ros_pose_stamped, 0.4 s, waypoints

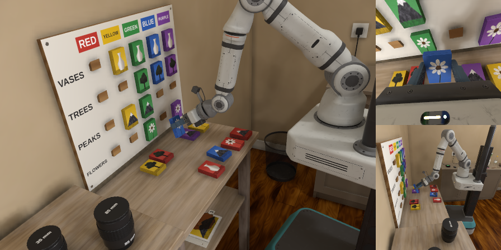R 582 291 870, 81 29 -51, 24 -96 -16, 55. Camera -200 1028 1436, 62 -63 -47, -74 -66 -9
pose: {position: {x: 0.5818, y: 0.2914, z: 0.8703}, orientation: {x: -0.867, y: -0.069, z: -0.476, w: 0.131}}
gripper: {position: 0.0554}

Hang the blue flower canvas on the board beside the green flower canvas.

pose: {position: {x: 0.6356, y: 0.2634, z: 0.8723}, orientation: {x: -0.795, y: -0.071, z: -0.597, w: 0.078}}
gripper: {position: 0.0544}
